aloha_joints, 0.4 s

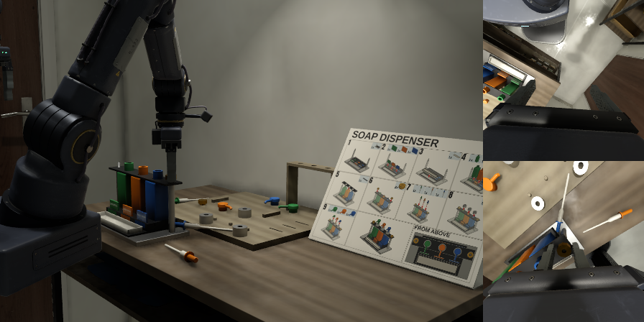R joints 7 20 6 115 -30 49 -100, 398 -244 936, 0 0 -100, -87 -50 -1, 35. L joints -25 -8 -8 110 -20 84 20, 311 230 1123, 0 0 -100, 0 100 0, 110. Torso joints 519. Base. Camera -790 -903 1192, 92 37 -16, 37 -93 0
[-0.431, -0.138, -0.147, 1.917, -0.357, 1.472, 0.342, 1.00, 0.114, 0.343, 0.102, 2.008, -0.519, 0.849, -1.754, 0.32, 0.519, 0.000, 0.000, 0.000]

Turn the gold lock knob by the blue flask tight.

[-0.431, -0.138, -0.147, 1.917, -0.357, 1.472, 0.342, 1.00, 0.114, 0.343, 0.102, 2.008, -0.518, 0.851, -1.754, 0.20, 0.519, 0.000, 0.000, 0.001]
